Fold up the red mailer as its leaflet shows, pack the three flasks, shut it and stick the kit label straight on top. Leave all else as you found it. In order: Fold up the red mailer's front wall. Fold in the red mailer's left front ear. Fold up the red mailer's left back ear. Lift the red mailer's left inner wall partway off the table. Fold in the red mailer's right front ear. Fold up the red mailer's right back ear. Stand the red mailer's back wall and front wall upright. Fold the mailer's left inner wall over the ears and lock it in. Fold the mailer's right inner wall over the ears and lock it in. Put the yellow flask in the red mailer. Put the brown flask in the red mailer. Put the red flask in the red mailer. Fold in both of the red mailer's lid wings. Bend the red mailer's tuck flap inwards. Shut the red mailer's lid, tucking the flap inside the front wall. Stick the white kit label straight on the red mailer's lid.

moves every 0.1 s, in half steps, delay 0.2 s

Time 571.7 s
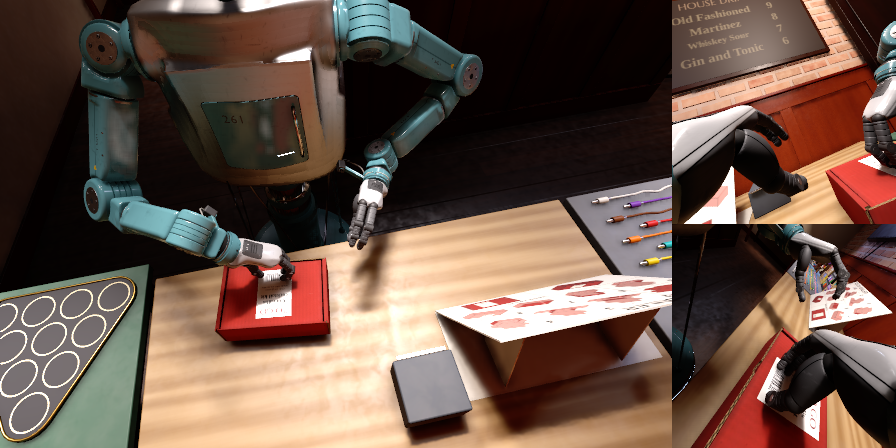C555 R454681341499600500600501502036t515521624i521572625m504572625e370649371 L501662350464556425486576564060t515491625i521416626m504416625e566634449

R481492500501514537500
R483498499501512532500
R488512500501506521500
R496518500
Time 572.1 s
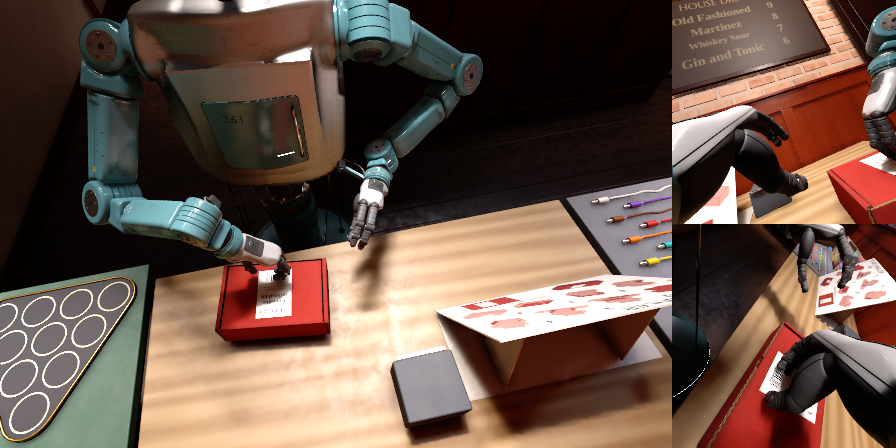C555 R450679341475597501597525494036t515521624i521572625m504572625e375646366 L501662350465556425486576564060t515491625i521416626m504416625e566634449

R500500500
R500486488
R504486456
R504498437
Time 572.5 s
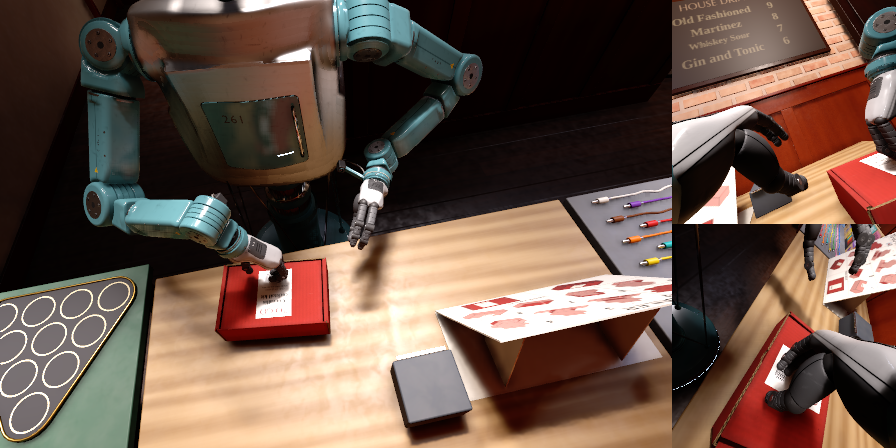C555 R449680341472596502596528493036t515521624i521572625m504572625e376645365 L501663350465556425486576564060t515491625i521416626m504416625e566634449

R504514456
R501518486
R500500500
R498488489
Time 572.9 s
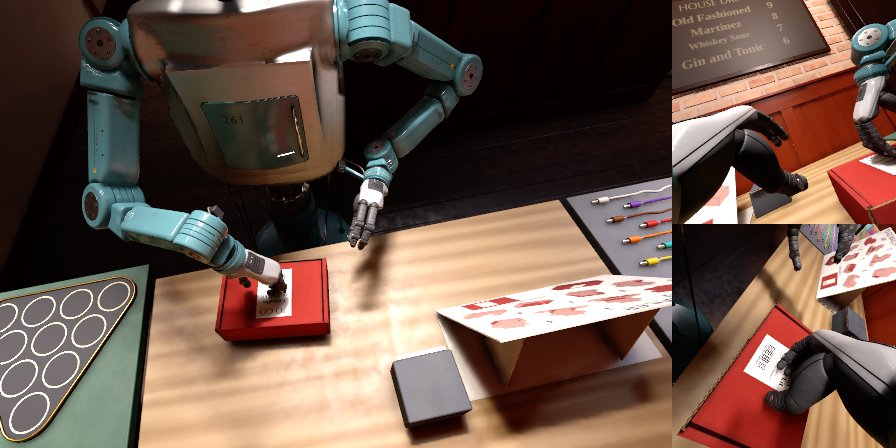C555 R450680332472596502596528493036t515521624i521572625m504572625e378643362 L501663350465556425486576564060t515491625i521416626m504416625e566634449

R503488454
R504498437
R505514457
R501518486
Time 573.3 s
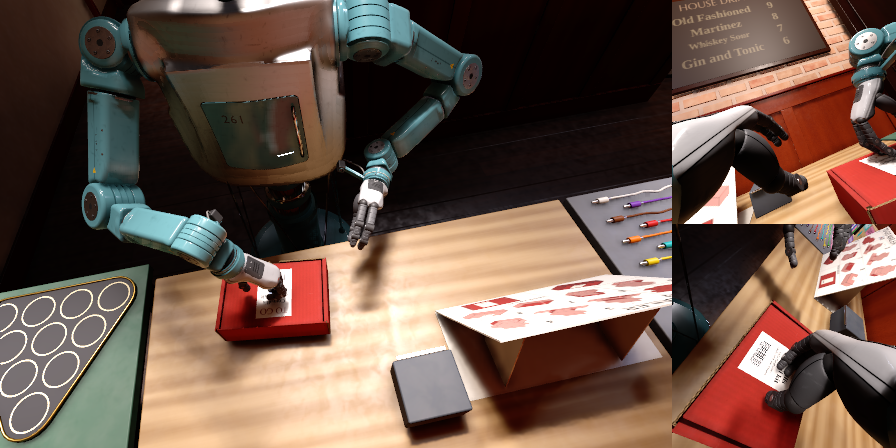C555 R450679324472596502596528493036t515521624i521572625m504572625e381640359 L501663350465556425486576564060t515491625i521416626m504416625e566634449

R499500498
R491482501
R473462502
R452448506
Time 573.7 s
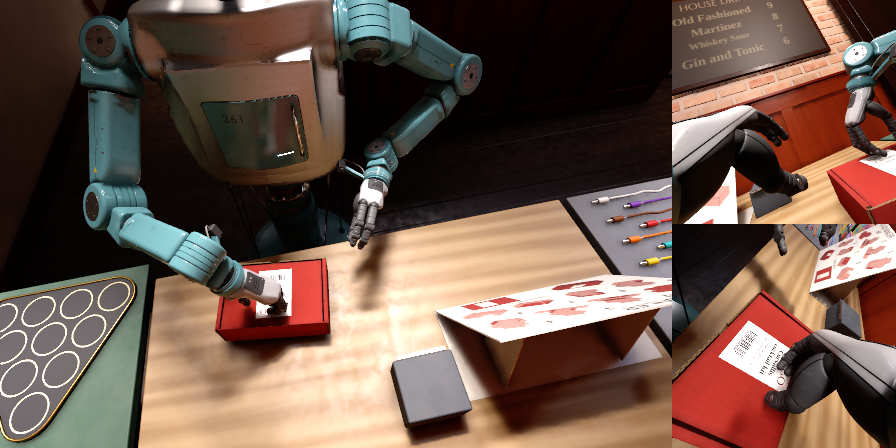C555 R450679323472596502596528493036t515521624i522572625m504572625e381639358 L501663350465556425486576564060t515491625i521416626m504416625e566634449

R436450506
R427456507
R423460507
R423458507
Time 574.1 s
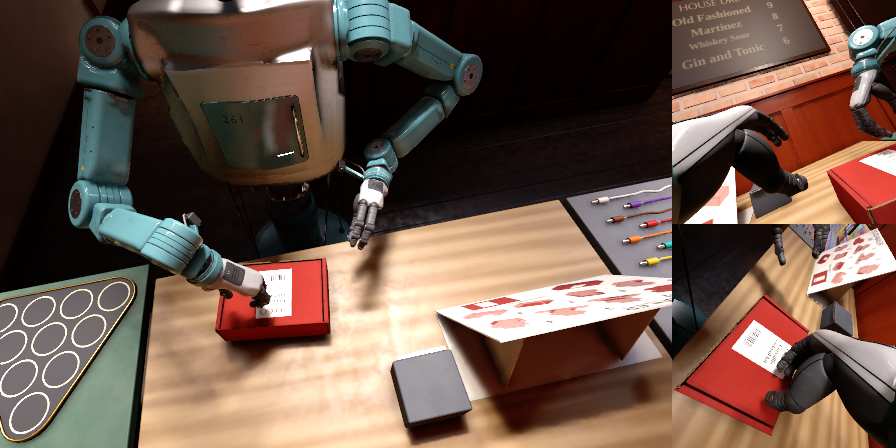C555 R437668324473596501596527493036t515521624i521572625m504572625e370637358 L501663350465556425486576564060t515491625i521416626m504416625e566634449

R424458506
R433464505
R462480502
R488494500
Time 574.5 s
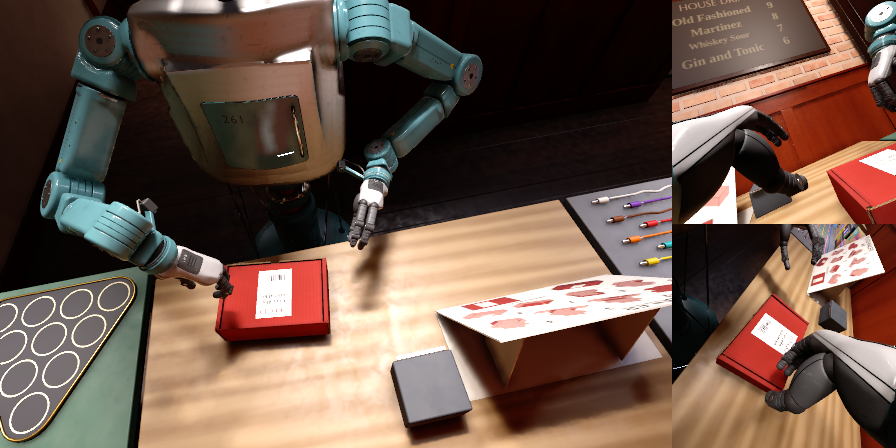C555 R423660325473596501596527493036t515521624i521572625m504572625e358633361 L501663350465556425486576564060t515491625i521416626m504416625e566634449

R500500500
hold
hold
hold
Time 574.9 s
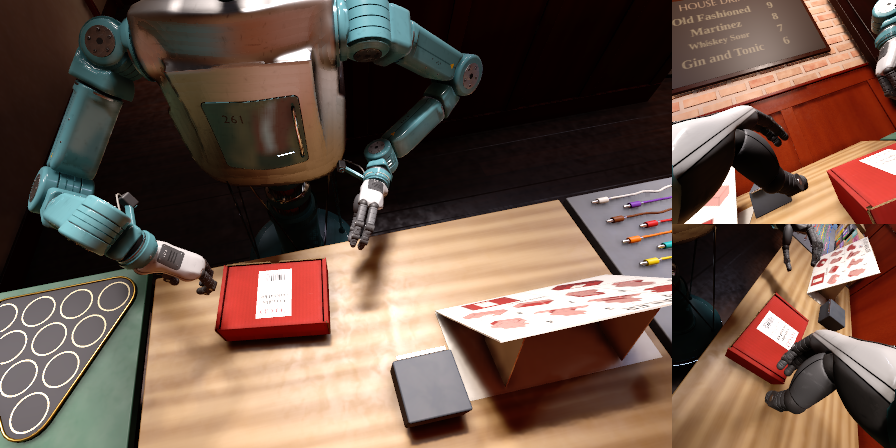C555 R420659325472596502596528493036t515521624i521572625m504572625e357633361 L501663350465556425486576564060t515491625i521416626m504416625e566634449

L501500502
L499500503
hold
hold
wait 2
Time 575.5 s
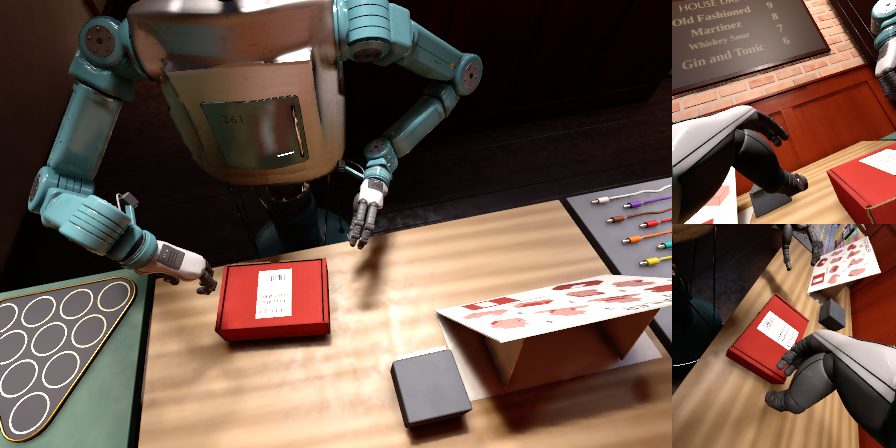C555 R420659325472596502596528493036t515521624i521572625m504572625e357633361 L501663351465556425486576564060t515491625i521416626m504416625e566634449

hold
hold
hold
hold
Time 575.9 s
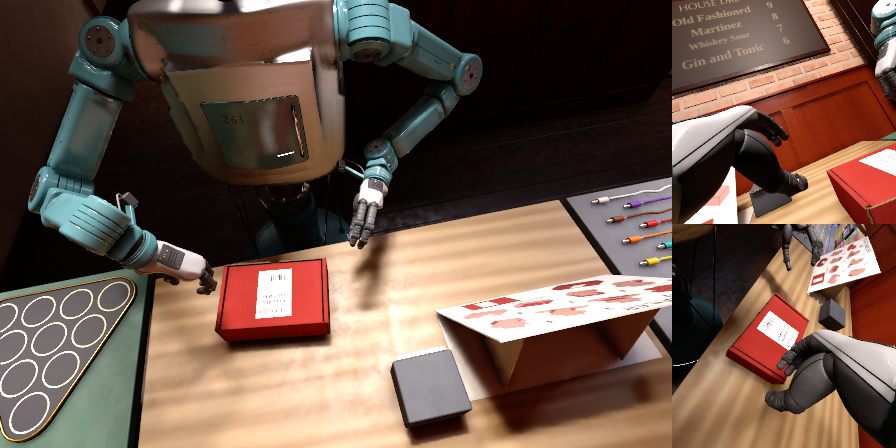C555 R420659325472596502596528493036t515521624i521572625m504572625e357633361 L501663351465556425486576564060t515491625i521416626m504416625e566634449

hold
hold
hold
hold
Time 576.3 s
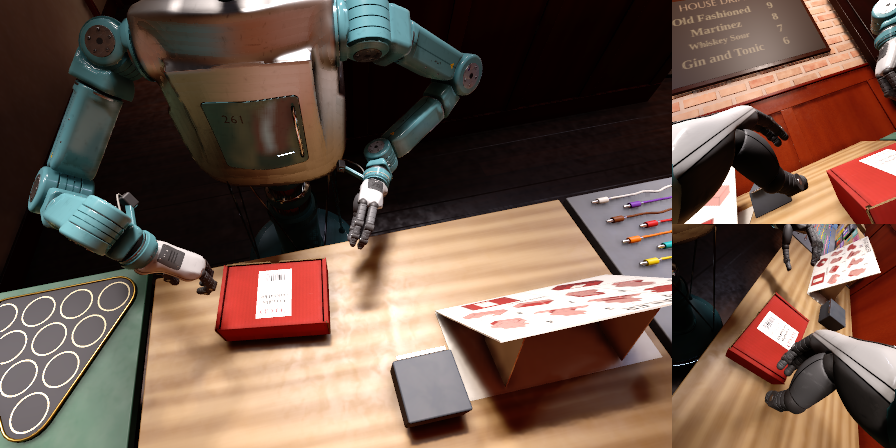C555 R420659325472596502596528493036t515521624i521572625m504572625e357633361 L501663351465556425486576564060t515491625i521416626m504416625e566634449

done
